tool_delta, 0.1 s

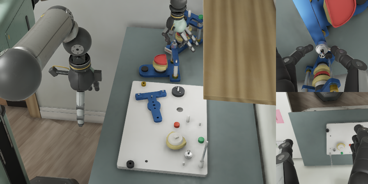R -163 844 823, 0 100 0, 9 0 100, 126, tips 0 -75 145, 23 74 147, 0 74 147, -23 74 147. L 169 1091 1453, -1 100 0, -91 -1 42, 37, tips 0 28 145, 23 -100 131, 0 -26 146, -23 -102 129. Base. Camera 1223, 0 70 72, 100 0 0

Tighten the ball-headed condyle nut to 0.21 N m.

R500500500500500500500 L500500500500500443501t500500500i500498498m500500500r500500500 B500500500
